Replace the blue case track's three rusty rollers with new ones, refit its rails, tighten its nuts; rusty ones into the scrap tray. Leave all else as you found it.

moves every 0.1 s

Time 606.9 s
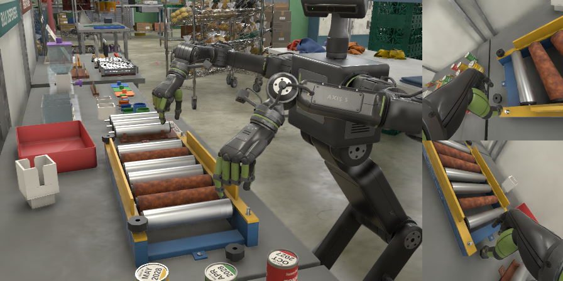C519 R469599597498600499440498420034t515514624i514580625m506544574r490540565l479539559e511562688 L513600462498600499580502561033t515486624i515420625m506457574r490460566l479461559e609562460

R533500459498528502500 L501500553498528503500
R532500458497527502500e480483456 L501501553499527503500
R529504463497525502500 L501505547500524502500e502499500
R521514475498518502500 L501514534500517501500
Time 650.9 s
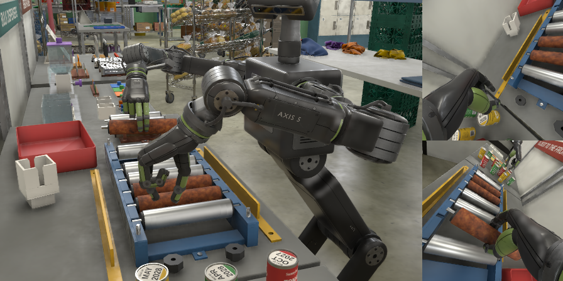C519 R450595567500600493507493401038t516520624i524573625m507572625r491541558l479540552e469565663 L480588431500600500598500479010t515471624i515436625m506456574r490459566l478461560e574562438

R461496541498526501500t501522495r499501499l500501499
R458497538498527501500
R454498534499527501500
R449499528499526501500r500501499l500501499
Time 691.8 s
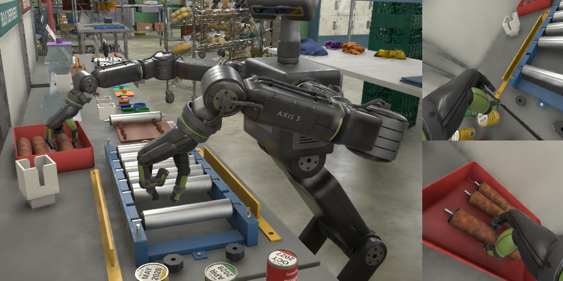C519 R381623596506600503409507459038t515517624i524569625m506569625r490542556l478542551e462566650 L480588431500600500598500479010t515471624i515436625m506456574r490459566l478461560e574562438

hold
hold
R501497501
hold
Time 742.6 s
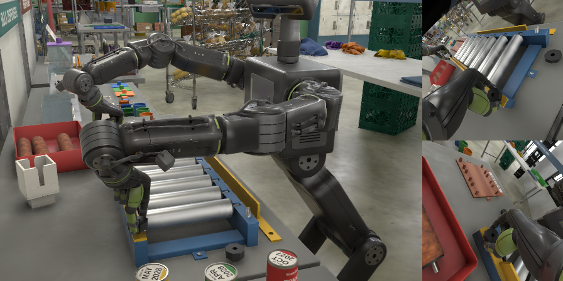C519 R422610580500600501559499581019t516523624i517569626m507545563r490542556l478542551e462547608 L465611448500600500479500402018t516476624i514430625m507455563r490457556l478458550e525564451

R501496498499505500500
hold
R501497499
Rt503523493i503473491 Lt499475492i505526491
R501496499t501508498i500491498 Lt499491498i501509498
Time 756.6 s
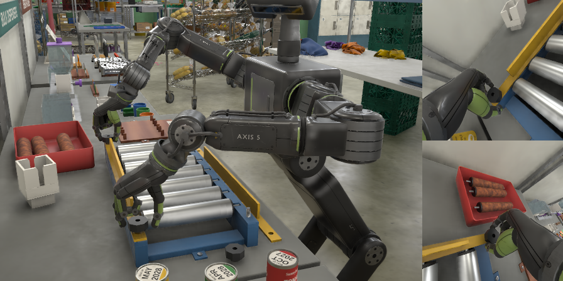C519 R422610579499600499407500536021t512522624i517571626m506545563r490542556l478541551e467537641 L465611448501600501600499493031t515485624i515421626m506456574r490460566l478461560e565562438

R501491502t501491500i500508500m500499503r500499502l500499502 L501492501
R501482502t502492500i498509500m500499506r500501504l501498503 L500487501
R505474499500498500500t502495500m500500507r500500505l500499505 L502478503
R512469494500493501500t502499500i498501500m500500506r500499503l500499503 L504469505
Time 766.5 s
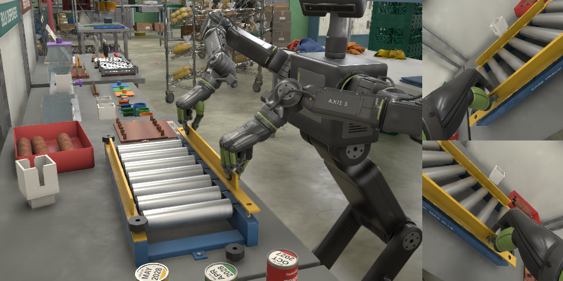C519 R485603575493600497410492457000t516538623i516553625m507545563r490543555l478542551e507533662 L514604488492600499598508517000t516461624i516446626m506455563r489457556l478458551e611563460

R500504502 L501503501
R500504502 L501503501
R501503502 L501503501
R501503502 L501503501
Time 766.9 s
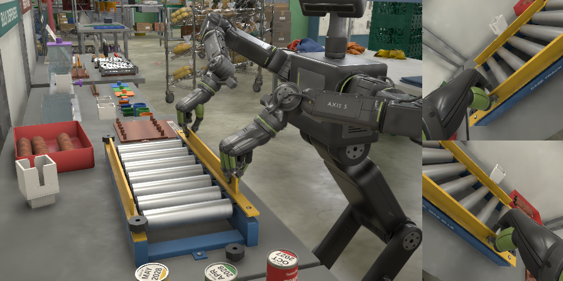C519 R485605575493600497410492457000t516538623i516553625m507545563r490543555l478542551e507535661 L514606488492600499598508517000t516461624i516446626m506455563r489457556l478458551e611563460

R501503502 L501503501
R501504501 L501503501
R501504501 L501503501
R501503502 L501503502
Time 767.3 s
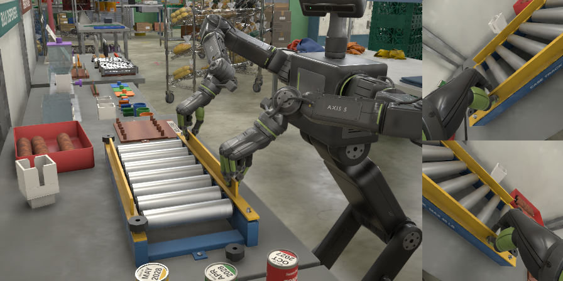C519 R485608575493600497410492457000t516538623i516553625m507545563r490543555l478542551e506536661 L514608488492600499598508517000t516461624i516446626m506455563r489457556l478458551e612564459

L501501502
hold
hold
Rt501521492i504479490 L501498501t502479491i504523489
R500498501t500501500i500499500 Lt500501500i500501500
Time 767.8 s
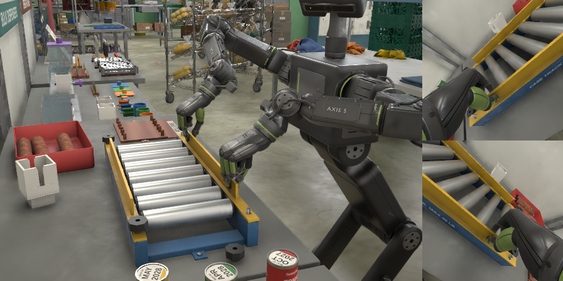C519 R486608575493600497410492457000t516538624i516553625m507545563r490543555l478542551e506536661 L514609488492600499598508517000t516461624i517446626m506455563r489457556l478458551e611564459

R500497501t500498500i500502500 L501496501t500502500i500498500
R501494502t500496500i499504500 L501493501t500503500i499496500
R501485502t500490499i499511499m500500502r500499502l500499501e505490502 L501485501t500509500i499489499m500500502r500501502l500501501
R500477503500499500500t500476499i499526498m500499506r500498506l501497503 L501478499500499500500t500523499i499475498m500503504r500502506l501503503
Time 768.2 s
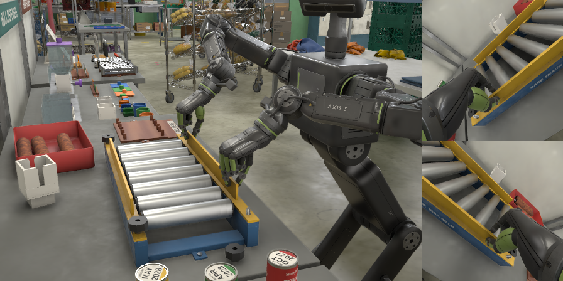C519 R485605575493600497410492457004t516533624i516558625m507545564r490543556l478542551e507534661 L514606488492600499598508517002t516466624i516442626m506455563r490458556l478459551e612564459

R491476513501492500500t499477500i499527499m500499504r500499504l500499504 L501476487500496499500t499525500i499474499m500500505r500501504l501502505
R481481525501485498500i499518500m500499507r501497504l501499503 L500479472500493498500t499518500i499482500m500500504r500501503
R474492535501479497500t500494501m500500505r500499505l501499505 L499489460501491498500m500500506r500501505l500500502
R470501540502475497500i500501501m500500505 L499499454501489498500t500502500m500500506l500499503
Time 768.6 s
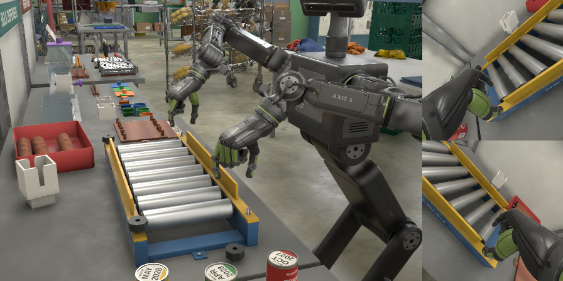C519 R480598582495600497418494444038t515511624i515583625m507544570r490540561l478540555e511536676 L514598480494600499597506524038t515489624i515417625m506456568r490459561l478461555e613562460

R470505540502474498500l500500504 L501505453501489497500m500500505r500500504
R471505538501475499500m500500502r500500502l500500502 L501505453500489497500l500500503
R473507536501476499500r500500501 L501508454500489498500r500500501
R475514533501477499500 L501514456500489498500e495499500
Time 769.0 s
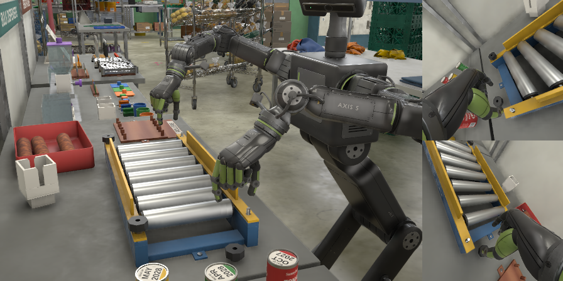C519 R467600599499600498443498418039t516510625i515583625m507544574r490540565l478539559e514548689 L513601459498600500592502539039t515490624i515416625m506456574r490460565l478460558e613564460

R481519526501482499500e497525505 L501520465500491498500l501500501e496498499
R490522515501490500500 L500521481
R498519506 L501517495
L502508500
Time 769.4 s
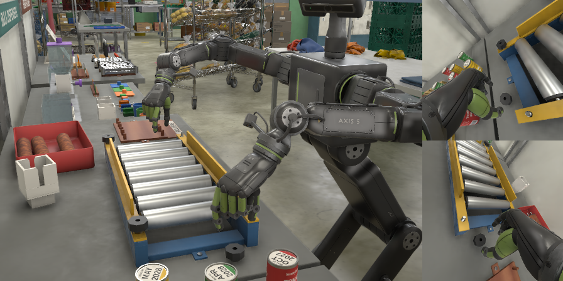C519 R460609608500600500461500408038t516510625i515583625m507544574r490540566l478539559e513556691 L513610447500600500588500548039t515490624i515416625m506456574r490460566l479461560e612564459

R502502501
hold
hold
hold
hold
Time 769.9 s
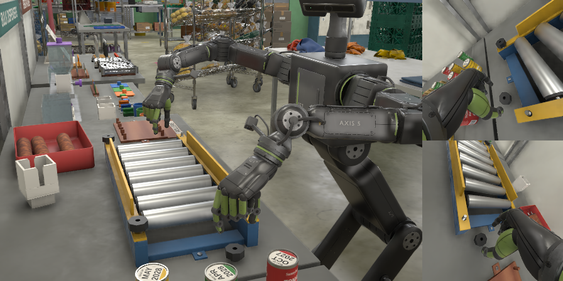C519 R460610608500600500461500408038t516510625i515583625m507544574r490540566l478539559e513556691 L513611447500600500588500548039t515490624i515416625m506456574r490460566l479461560e612564459

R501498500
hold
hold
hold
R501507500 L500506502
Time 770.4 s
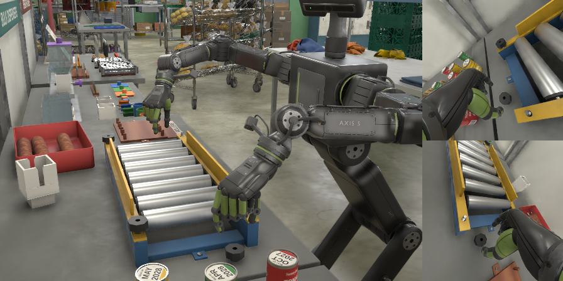C519 R460610608500600500461500408038t516510625i515583625m507544574r490540566l478539559e513556691 L513611447500600500588500548039t515490624i515416625m506456574r490460566l479461560e612564459

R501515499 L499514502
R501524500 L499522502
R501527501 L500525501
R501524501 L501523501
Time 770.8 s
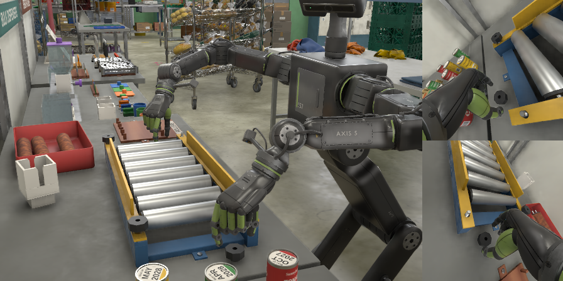C519 R460618607500600500461500408038t516510625i515583625m507544574r490540566l478539559e512560690 L513618447500600500588500548039t515490624i515416625m506456574r490460566l479461560e612566459

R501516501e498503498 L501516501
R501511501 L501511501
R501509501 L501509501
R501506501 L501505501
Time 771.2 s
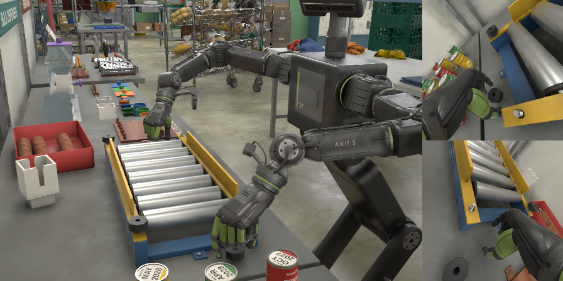C519 R460625607500600500461500408038t516510625i515583625m507544574r490540566l478539559e512561689 L513626447500600500588500548039t515490624i515416625m506456574r490460566l479461560e611567459

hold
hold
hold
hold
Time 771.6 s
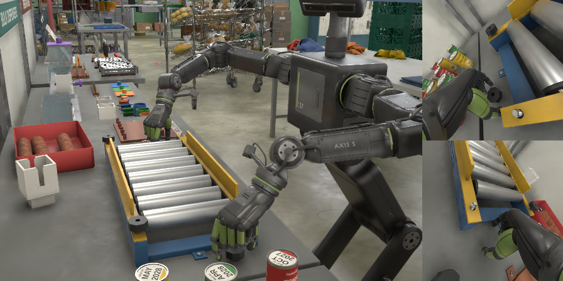C519 R460626607500600500461500408038t516510625i515583625m507544574r490540566l478539559e511561689 L513627447500600500588500548039t515490624i515416625m506456574r490460566l479461560e611567459

R501491501 L501490501
R501481501 L500481501
R501470501 L500472501
R501465502 L501467501
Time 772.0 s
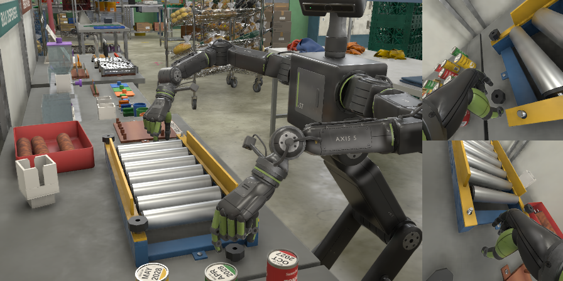C519 R460619607500600500461500408038t516510625i515583625m507544574r490540566l478539559e512559690 L513620447500600500588500548039t515490624i515416625m506456574r490460566l479461560e612566459

R501470502 L501471501
R501479501e501489498 L501479501
R501489501e500493498 L500489501
hold
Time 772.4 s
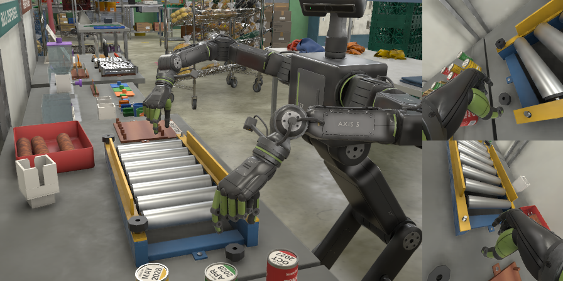C519 R460610607500600500461500408038t516510625i515583625m507544574r490540566l478539559e513555690 L513611447500600500588500548039t515490624i515416625m506456574r490460566l479461560e612565459

R500499501
hold
R502499502
R508500507 L502503501
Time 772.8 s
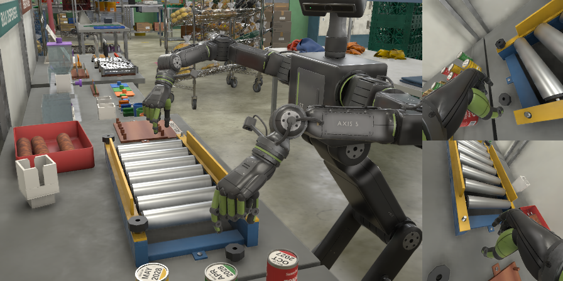C519 R460610608500600500461500408038t516510625i515583625m507544574r490540566l478539559e513556691 L513611447500600500588500548039t515490624i515416625m506456574r490460566l479461560e612565459

R515500513 L502507501
R525501522 L501512501
R533502528 L500515501
R537503532 L501518501
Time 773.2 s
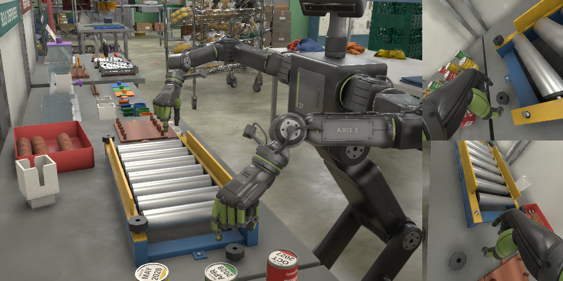C519 R468610614500600500461500408038t516510625i515583625m507544574r490540566l478539559e522558700 L513615447500600500588500548039t515490624i515416625m506456574r490460566l479461560e612566459

R536505531 L501517501
R527516523 L501514501
R517527514 L500510501
R508528507 L500509500
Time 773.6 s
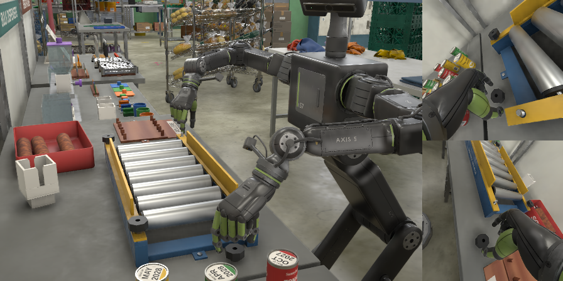C519 R482618626500600500461500408038t516510625i515583625m507544574r490540566l478539559e533564710 L513623447500600500588500548039t515490624i515416625m506456574r490460566l479461560e611567459

R503521502 L500508500
R501515501 L501506500
R501511501 L501505501
R501506501
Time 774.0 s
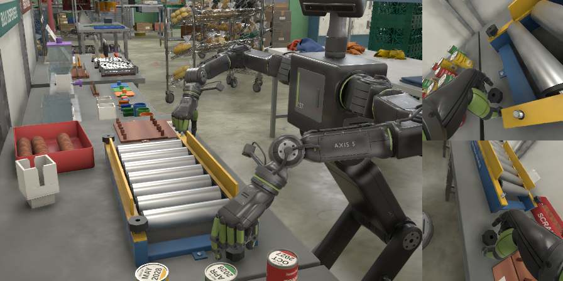C519 R482625626500600500461500408038t516510625i515583625m507544574r490540566l478539559e533566710 L513626447500600500588500548039t515490624i515416625m506456574r490460566l479461560e611568459

hold
hold
Rt499504500i500495500 Lt500495500i500505500
hold
Ri500495500 Lt500495500i500505500
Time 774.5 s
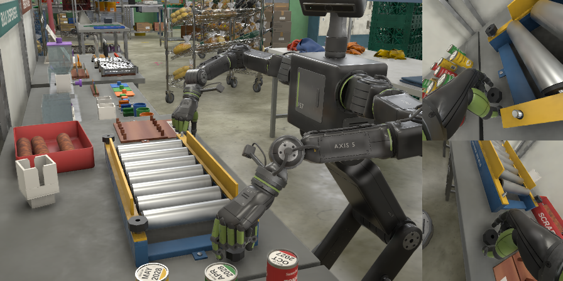C519 R482626626500600500461500408034t515513625i515580626m507544574r490540566l478539559e533566710 L513627447500600500588500548034t515487624i515420625m506456574r490460566l479461560e611568459

Rt500504500i500495500 Lt500496500i501505500
Ri500495500 Lt500497500i501505500
Rt500504500i500494500 Lt500497500i500505500
Rt500504500i500494500 Lt500496500i500505500
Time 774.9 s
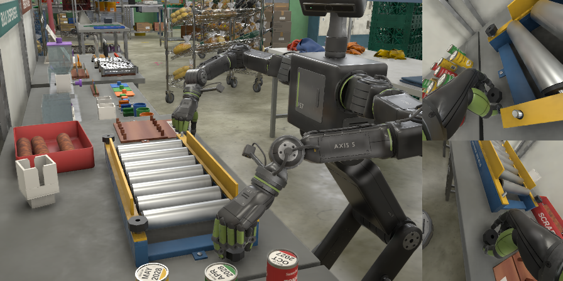C519 R482626626500600500461500408028t515517625i515574626m507544574r490540566l478539559e533566710 L513627447500600500588500548027t515483624i515425625m506456574r490460566l479461560e611568459

Rt500505500i500494500 Lt500496500i500505500
Rt500505500i500494500 Lt500496500i500505500
Rt500501500i500498500 Lt500501500i500501500
Rt501507498i501492498m500500499l500500499 Lt500494499i500506498m500500499r500500499l500500499
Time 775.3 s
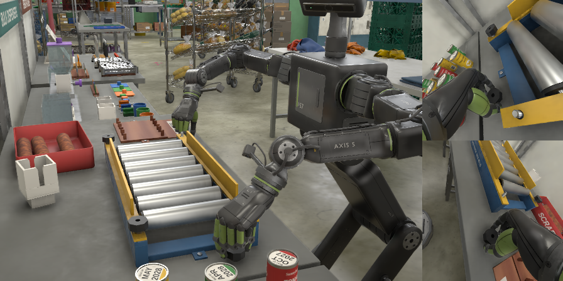C519 R482626626500600500461500408023t515519625i515570626m507544574r490540566l478539559e533566710 L513627447500600500588500548023t515481624i515429626m506456574r490460566l479461560e611568459

Rt501514497i502486496m500500497r500500497l501500497 Lt501488498i501512497m500500497r500500497l500500497
R501498500t502518496i503483495 L501498500t501484497i502515496l501500497
R501488500m500500497r500500497l501501497e501494500 L501493500m500500497r500500497
R501477501500498500500t502519496i502484495m500500497r500500497l501501497 L501485501500499500500t501487498i502512498m500500497r500500497l501499498e500494501
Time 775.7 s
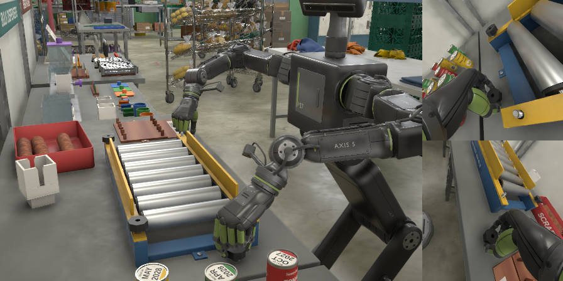C519 R482624626500600500461500408021t515520624i516568625m507544571r490540563l479539556e533565710 L513626447500600500588500548021t515479624i516430625m506456571r490460563l479461557e611568459

R500465501500486500500m500500497 L501475501500497500500t500493499i500507499m500500497l501500498
R500458500500474500500m500500497r500500497l500500498 L501468501500494500500m500500497r500500497l500500498
R499458495499468500500i502484496m500500497r500501497l500500498 L500463501500490500500m500500497r500499497l500500498
R498466488499469499500 L501463502500487500500m500500497l500500498
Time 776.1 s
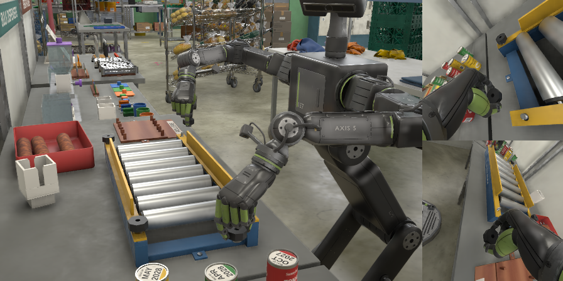C519 R482608625500600500491500400021t515520624i515568625m507544568r490540559l479540554e529561707 L513613447500600500583500556021t515480624i515430625m506456567r490460560l479460554e611565459

R497481479500475499500m500500497r500501498l500501498 L504470506500487500500
R497494471500482500500 L509479511500488500500m500499498r500499498l500499498
R497500468500485500500t502517496i502483495m500500497r500501498e474491471 L512489516500489500500m500499498
R496500468500485500500e474492468 L514497520500490500500t500492499r500499499
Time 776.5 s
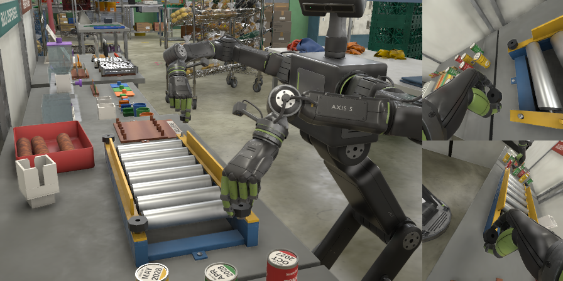C519 R480604616500600500520500402021t515521624i515569625m507544565r490541558l478541552e517557696 L515604450500600500573500569022t515480624i515430625m506456565r490459558l478460552e611563460

R496500468500485501500m500501498r500501499l500501499e476494467 L515501521500492500500r500499499l500499499
R496501469500486501500e478497467 L514501520500492500500
R497501472499488500500r499502499e481499469 L512500516501493499500r500499499
R498500478499491500500 L509500512500495499500
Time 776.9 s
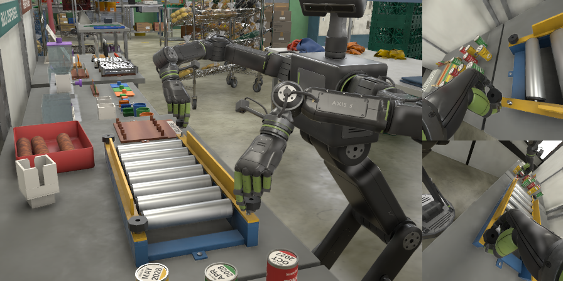C519 R478604600500600500542500409021t515521624i515568625m507545563r490542556l478542551e508555682 L521605459500600500562500578022t515480624i515430625m507455563r490458556l478458551e612563460

R499500489500495500500 L505500507500498500500
R500499498 L502499504
hold
hold
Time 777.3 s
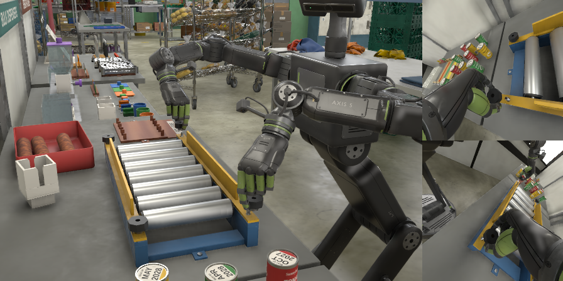C519 R478604597500600500547500411021t515521624i515568625m507545563r490543556l478542551e506555678 L523605460500600500561500580022t515480624i515430625m507455563r490458556l478458551e613563460

hold
hold
R502501501 L498500506
R502503501 L497502510
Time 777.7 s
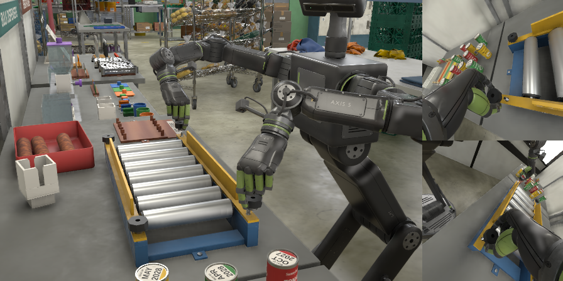C519 R478604597500600500546500411021t515521624i515568625m507545563r490543556l478542551e506555678 L522605461500600500561500579022t515480624i515430625m507455563r490458556l478458551e612563460

R502503502 L496503512
R502502502 L497503511
R502501501 L498501507
L500499503
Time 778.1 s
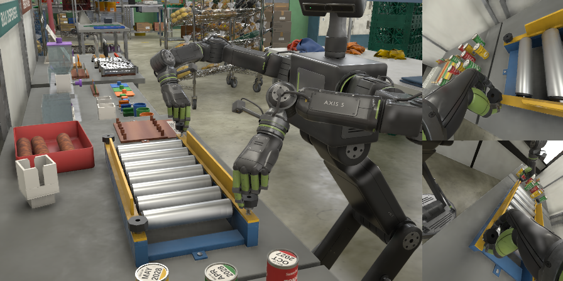C519 R478606597500600500546500411021t515521624i515568625m507545563r490543556l478542551e506556679 L520607465500600500561500579022t515480624i515430625m507455563r490458556l478458551e609563460

hold
R501499501
hold
R501501501 L501500501
R501503501 L500502501
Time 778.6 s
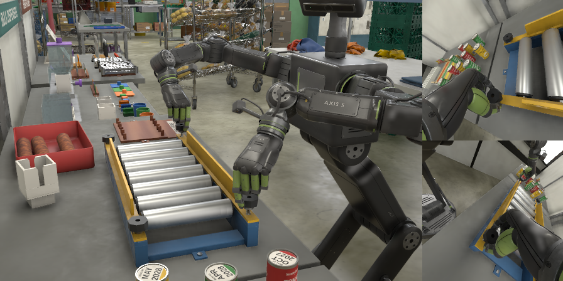C519 R478606597500600500546500411021t515521624i515568625m507545563r490543556l478542551e506556679 L521607465500600500561500579022t515480624i515430625m507455563r490458556l478458551e609563460

R501504501 L500504501
R501504501 L501504501
R501504501 L501504501
R501503501500503500500 L501503501500503500500
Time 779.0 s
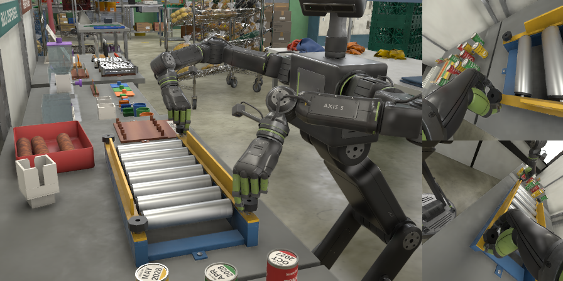C519 R478608597500600500546500411021t515521624i515568625m507545563r490543556l478542551e506557679 L520609465500600500561500579022t515480624i515430625m507455563r490458556l478458551e609563459

R500502501500522501500 L501502501500522500500
R501501501500541501500e517488525 L501500500500540500500
R501500501500545501500 L502499499500545500500t500489498i501508498
R501500500500542500500e515477513 L502499499499542500500t500487498i502510498
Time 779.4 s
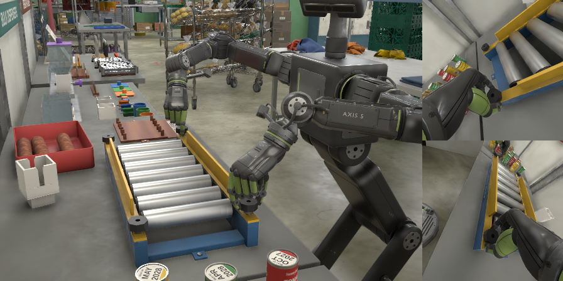C519 R478609597500600500494500400021t514521624i515568625m507545563r490543556l478542551e511553687 L521609466501600500593499537021t517479624i515430625m507455563r490458556l478458551e618566460

R500499500500534500500 L501499499499534501500t499485497i502514497r499499500
R501499500500519500500 L500499498500519501500t498484496i502515496m500500499
Lt498483496i502516496
Lt497483496i502515496
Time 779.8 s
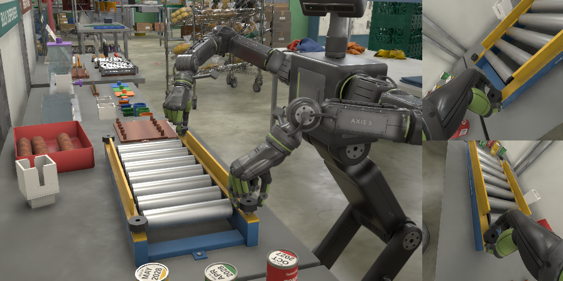C519 R478609597500600500470500405021t513521624i515568625m507545563r490543556l478542551e514547688 L521609466501600500599499513021t518480624i515432625m507455563r490457556l478458551e620567460

hold
Rt502511498i501490498 L501499499t498490498i501509498
Rt500502500i500498500 Lt500498500i500501500
R501499501t500498500i500502500 Lt500502500i500498500
Rt500496500i500504500 Lt500504500i500496500
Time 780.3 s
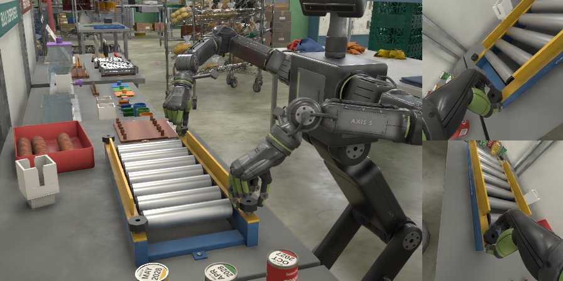C519 R478609597500600500470500405024t513519624i515570625m507545563r490543556l478542551e514547688 L520609465500600500599500514024t518482624i515430625m507455563r490457556l478458551e620567460

Rt500494500i500508500m500499502r500499501l500499501 Lt499506500i500492500m500500502r500501501l500501501
Rt501494500i500508500m500499506r500499502 Lt498506500i500491500m500501506r500500503l500500503
Rt501498500r500498506l501498505 L501499501t498502500i500494500m500502507r500502506l500501503
R501499501t502500500m500500506r500499504l501499504 Lt498499500m500501508r500501503l501502506
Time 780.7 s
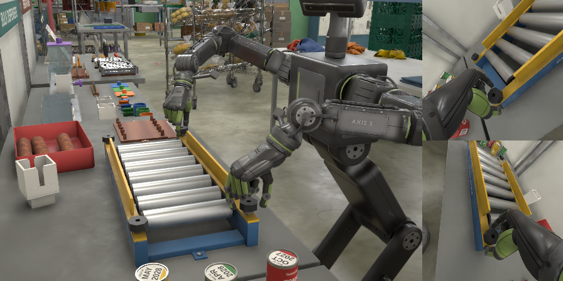C519 R478609597500600500470500405032t514514624i515578625m507544568r490541560l478540554e514547688 L521610465500600500599500514033t516487624i515421625m507457569r490458560l478459554e620567460

Rm499500506r501497504l501498504 Lm500500506r501503504
R502500504r500499505l501499503 L504499502r501502504l500500503
R504500511m500500503 L513499504l501500502
R501500519m500500502 L520499510m500500501r500500502
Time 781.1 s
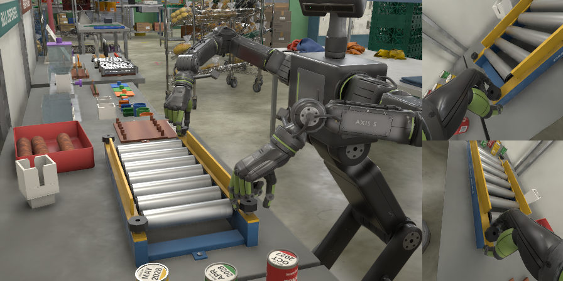C519 R479609599500600500470500405032t515515624i515579625m506544573r490540564l479539557e515548690 L523610465500600500599500514031t515485624i515421625m507456573r491461564l478460558e623568460

R493499523l500500502 L518499520r499499502l501501502
R488500525i500496500r500500501e507507511 L516499525i501508500
R494500525i501490500e509505512 L519499519i501515500
R507500520i501489500e510504512 L520499505i500514500
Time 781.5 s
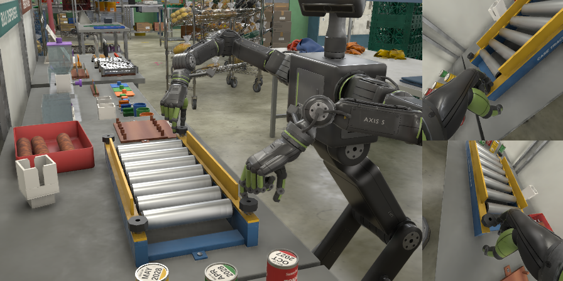C519 R475609609500600500470500405034t515515624i514583625m506544574r490540566l479539559e519551696 L530610473500600500599500513031t515485624i516421625m507457574r490460566l479461560e629570462

R520499508i502489500e509502510 L516499488i500511500
R527500496e505499505 L508499476i500501500
R531501483i503495500e498494496 L499500469i499496500
R523504475i502504501 L490502468i498490500
